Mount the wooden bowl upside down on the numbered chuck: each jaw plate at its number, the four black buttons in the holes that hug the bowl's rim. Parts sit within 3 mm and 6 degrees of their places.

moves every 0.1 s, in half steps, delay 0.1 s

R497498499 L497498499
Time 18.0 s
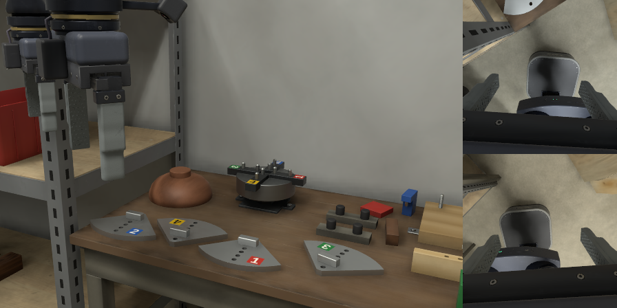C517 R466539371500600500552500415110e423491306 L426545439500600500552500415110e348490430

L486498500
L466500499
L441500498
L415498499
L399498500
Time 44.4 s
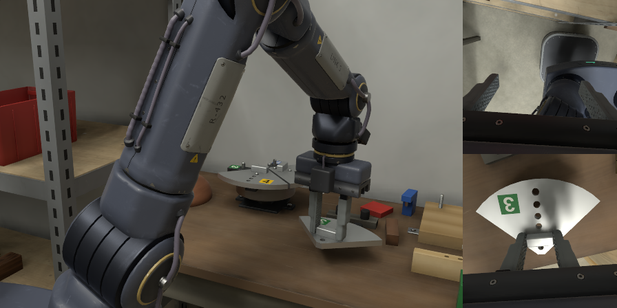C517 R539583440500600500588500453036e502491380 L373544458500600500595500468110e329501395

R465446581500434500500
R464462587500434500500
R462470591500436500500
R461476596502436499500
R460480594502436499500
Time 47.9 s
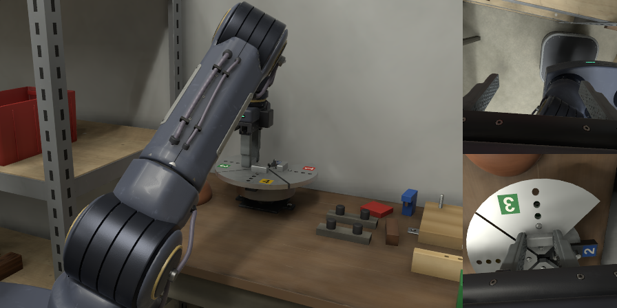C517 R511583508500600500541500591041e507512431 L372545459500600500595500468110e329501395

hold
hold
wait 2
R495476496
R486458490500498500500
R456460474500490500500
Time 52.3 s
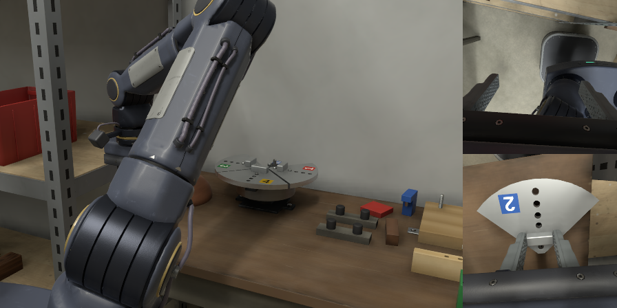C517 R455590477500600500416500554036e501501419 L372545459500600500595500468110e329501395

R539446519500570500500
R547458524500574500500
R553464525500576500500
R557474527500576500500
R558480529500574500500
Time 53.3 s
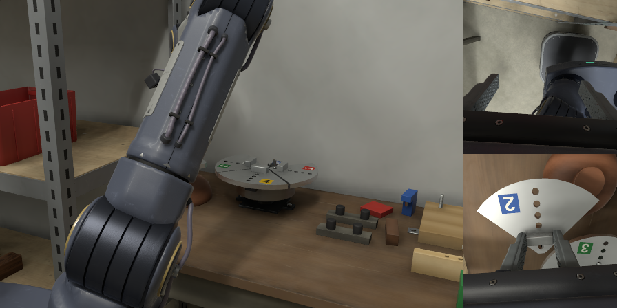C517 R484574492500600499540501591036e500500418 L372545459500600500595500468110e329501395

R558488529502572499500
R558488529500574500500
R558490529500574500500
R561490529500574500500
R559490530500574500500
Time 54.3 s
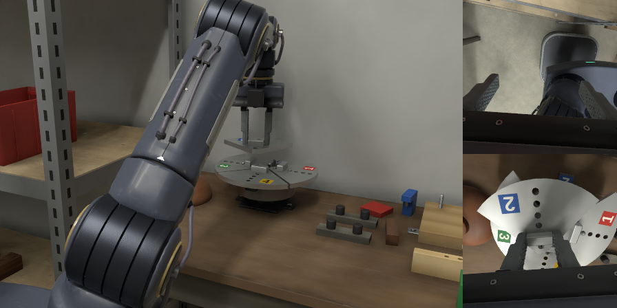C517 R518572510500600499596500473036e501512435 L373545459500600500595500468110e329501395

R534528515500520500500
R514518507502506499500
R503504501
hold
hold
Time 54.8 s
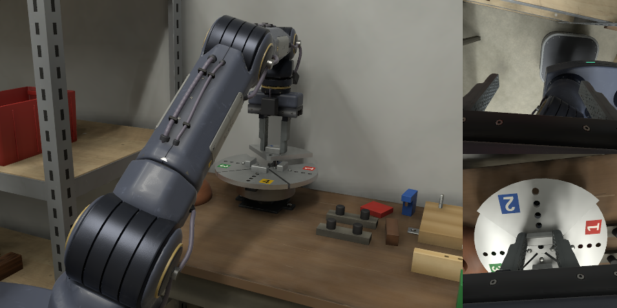C517 R524576513500600499591500458036e502516438 L373544458500600500595500468110e329501395

R499504498
R496510498
R498514497
R499514498
R501512497
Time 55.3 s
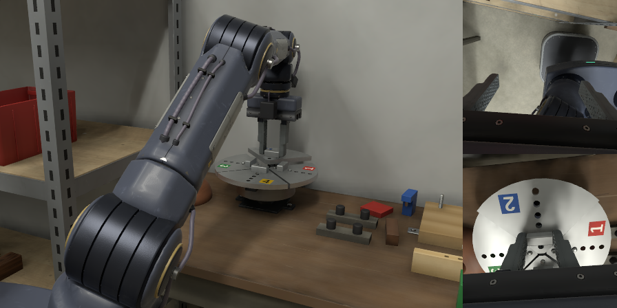C517 R523579513500600500591500459036e503516438 L373545459500600500595500468110e329501395

R499512498
R499508498
R499506498500498500515
hold
hold
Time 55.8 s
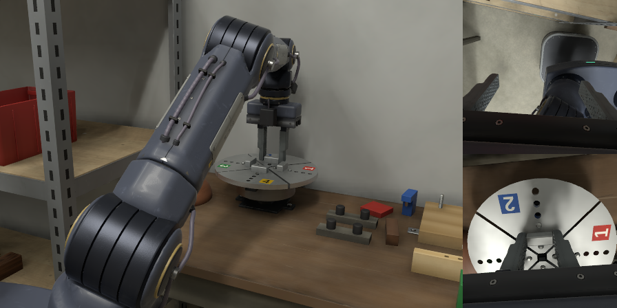C517 R523582513500600499591500459036e503517438 L372544459500600500595500468110e329501395

hold
R501500497
hold
hold
hold
R502480496
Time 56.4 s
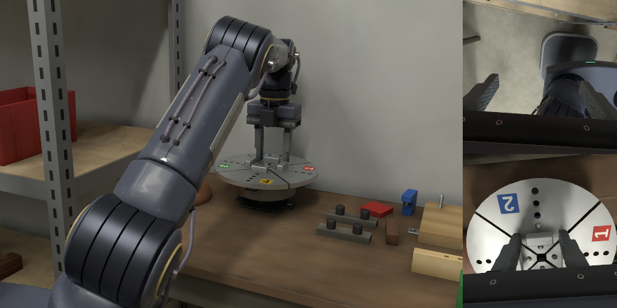C517 R523582513500600499591500459051e503516438 L373545459500600500595500468110e329501395

R509462489503500501480
R534458468504500499500
R557464445508500497500
R571472433511500495500
R573480432511500495500
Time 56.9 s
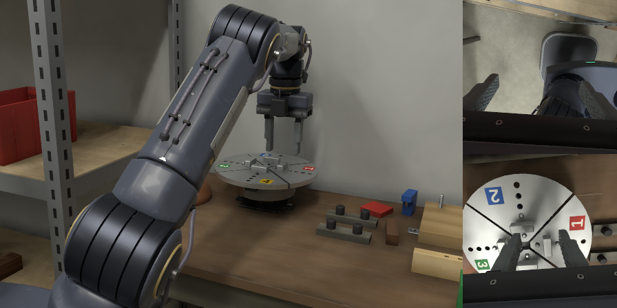C517 R532574505501600504591500459048e507508426 L373545459500600500595500468110e329501395

R575488433511500495500
R574500434513500494500
R567524438513498494500
R558548447513498494500
R540570463511500495500
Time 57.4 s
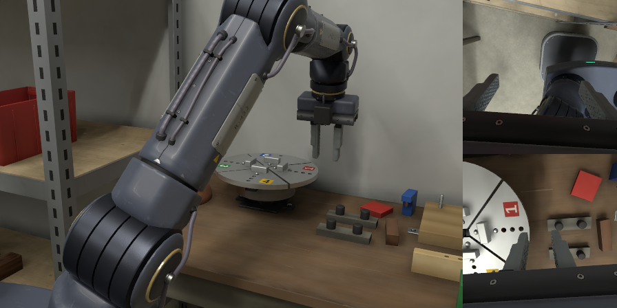C517 R552576488506598516592500460031e512502409 L373544458500600500595500468110e329501395

R525582476511500495500
R511568488507500496500
R504548495
R499526498
hold
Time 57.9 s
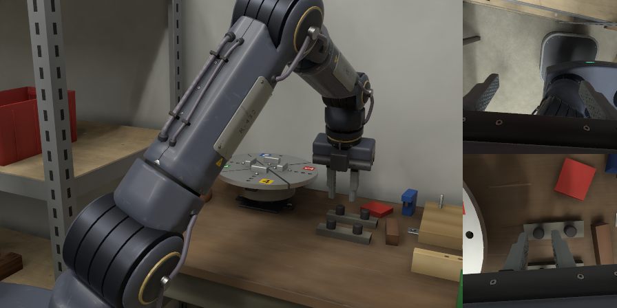C517 R557594483510597522592500460031e515504409 L373544459500600500595500468110e329501395

hold
hold
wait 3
R498498501
hold
hold
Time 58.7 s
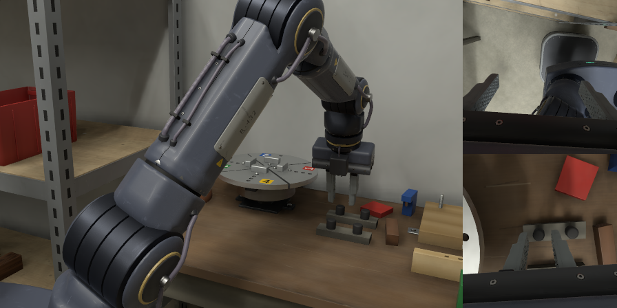C517 R557594484510597522592500460031e515504409 L373544459500600500595500468110e329501395

hold
R498508497
R498518497
R499522498
R499518498502500499469
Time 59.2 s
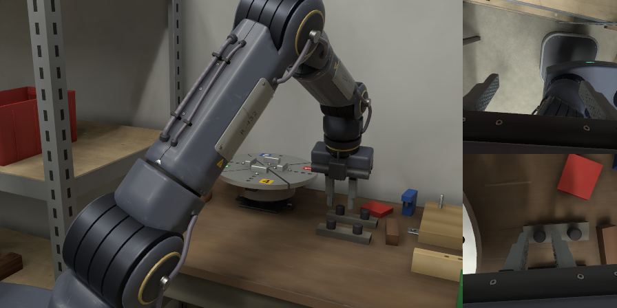C517 R557598484510597522592500460031e516505410 L373544459500600500595500468110e329501395

R499512498
R501506497
R501502497
R499500498
hold
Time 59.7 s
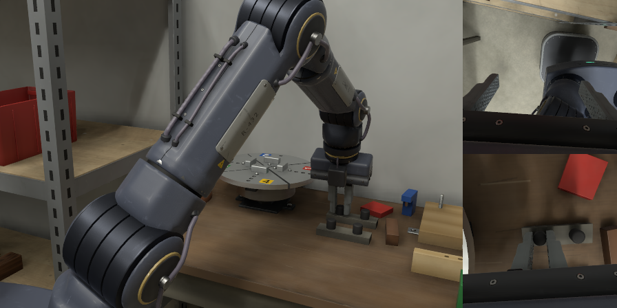C517 R557600484510597523592500460016e516505411 L373544459500600500595500468110e329501395

hold
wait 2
R499478498
R497454499
R493426507500502500500
R485410517500504500500
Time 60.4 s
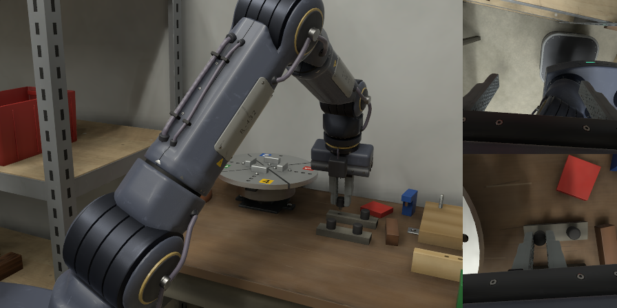C517 R556588485510597522591500459016e514503408 L373544458500600500595500468110e329501395

R473410535500506500500
R461424550500506500500
R451448567500508500500
R441466578500508500500
R439488582500506500500
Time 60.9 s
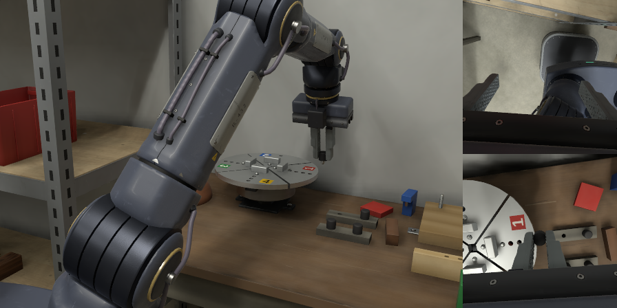C517 R543573502512597521588499453016e508503416 L373545459500600500595500468110e329501395

R439500582500506500500
R439508582500508500500
R441512578502506499500
R455518559502504499500
R472522538
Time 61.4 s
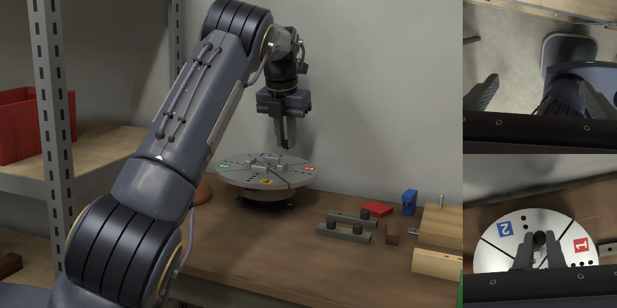C517 R529576521513597520586499449016e501511434 L372545459500600500595500468110e329501395

R488514515
hold
R501498497
hold
hold
hold
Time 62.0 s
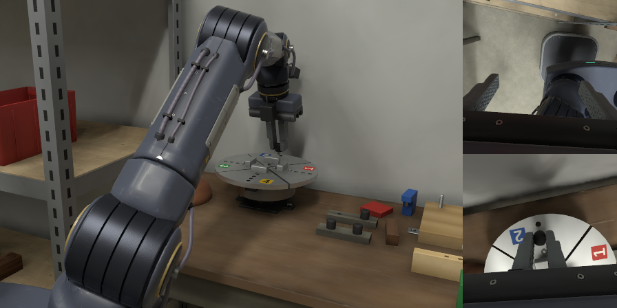C517 R528578523513597521586499449016e501513436 L372545459500600500595500468110e329501395

hold
R503498498
hold
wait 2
R498504497
R498508497500498500500
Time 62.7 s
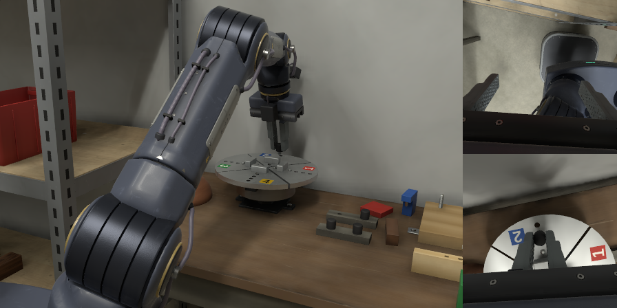C517 R528578523513597521586499449016e501513436 L373545459500600500595500468110e329501395

R499508498500490500500
R499510498500478500500
R501510497500462500500
R501508497501452502500
R501508497501450502500
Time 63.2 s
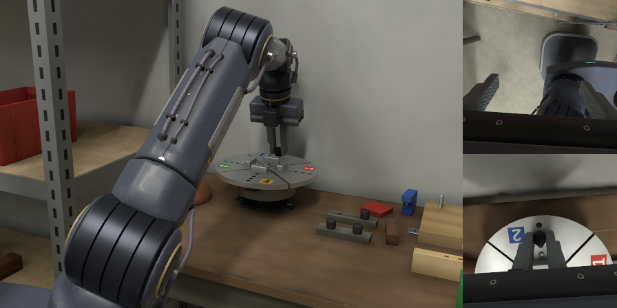C517 R528581523508597523595499469016e505514434 L372545459500600500595500468110e329501395

R501506497500452500500
R499502498500470500500
hold
hold
R501500497500500500514
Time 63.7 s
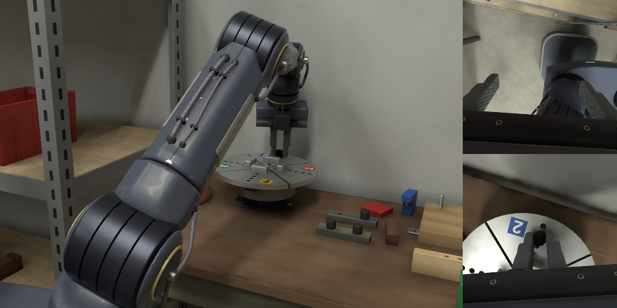C517 R528582523501597525600500496016e508515433 L373545459500600500595500468110e329501395

R501498497
hold
hold
R499498498
hold
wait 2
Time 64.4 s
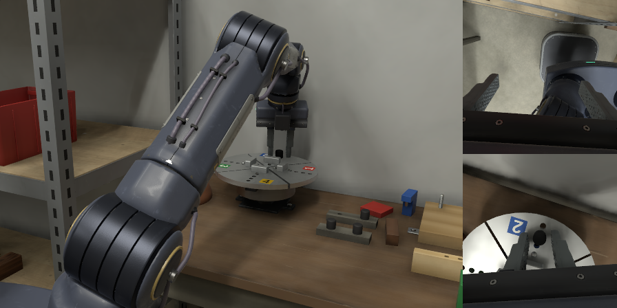C517 R528582523501597525600500496030e508515433 L373544459500600500595500468110e329501395

hold
R501478497
R504458492499502498500
R521446474497504499500
R541448453494506502500
R558470435491508501500
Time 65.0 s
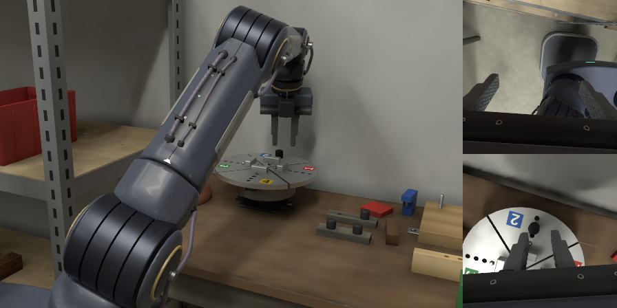C517 R533572518502597522600500494030e508512430 L372545459500600500595500468110e329501395

R565496425488510501500
R569512423487512502500
R567520424487512502500
R564524426489512502500
R565524425489512502500
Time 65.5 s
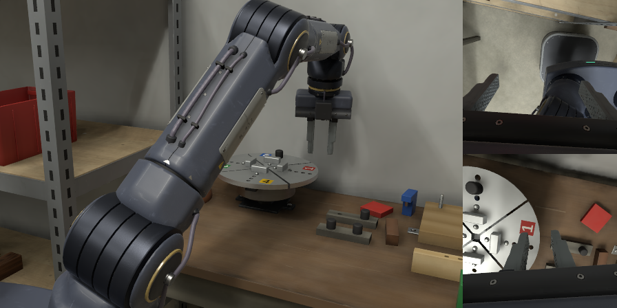C517 R551575498502599511599500483030e514510421 L373545459500600500595500468110e329501395

R565530425488512501500
R560538428488512503500
R553552436489512502500
R545562448491510501500
R528560467494506502500e525522498
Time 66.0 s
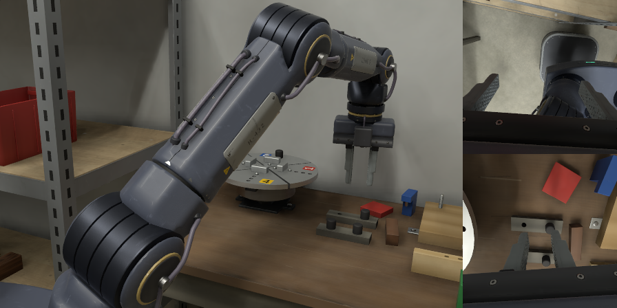C517 R567587480500600501596500472030e521513418 L373544458500600500595500468110e329501395

R512546485
R503524493
R499506498499500498500
hold
hold
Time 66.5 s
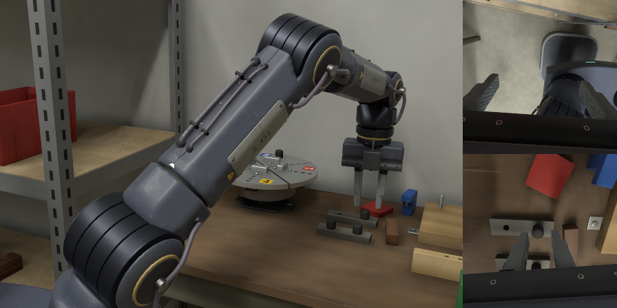C517 R568594478500600500596500471030e523515418 L373544458500600500595500468110e329501395

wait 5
R497506499
R496516501
R497522499
R499520498500500500470
R499512498
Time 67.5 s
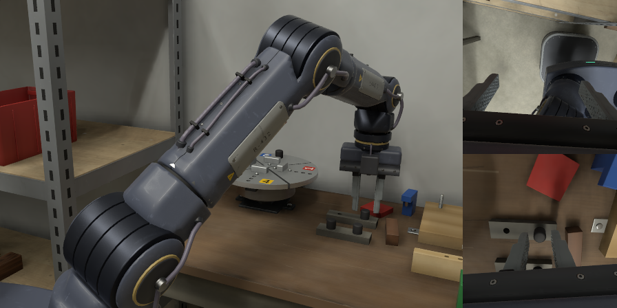C517 R568598478500600499596500471030e524516418 L373544459500600500595500468110e329501395

R499506498
hold
hold
hold
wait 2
R499482498
